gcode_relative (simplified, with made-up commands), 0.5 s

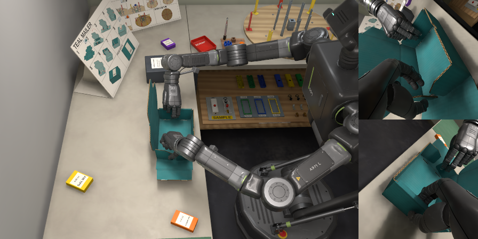R 604 -134 798, 7 1 -100, -7 100 0, 3, tips 22 39 123, 22 59 124, 6 56 124, -10 43 56, -22 42 51. L 630 78 813, 35 -6 -94, -10 99 -10, 26, tips 15 -26 124, 23 -67 125, 7 -67 125, -10 -40 66, -22 -39 59. Base. Camera 664 887 1922, -5 -66 -75, -100 5 2

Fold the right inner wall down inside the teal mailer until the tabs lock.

T1 G91 G1 X0.0 Y0.0 Z0.0 A0.0 B0.0 C0.0 S0.0
T2 G91 G1 X0.1 Y0.3 Z0.1 A0.0 B0.0 C0.0 S10.6
T2 M100 (thumb) -0.3 -8.5 -0.1
T2 M100 (index) 0.1 10.1 -0.1
T2 M100 (middle) 0.0 7.3 0.1
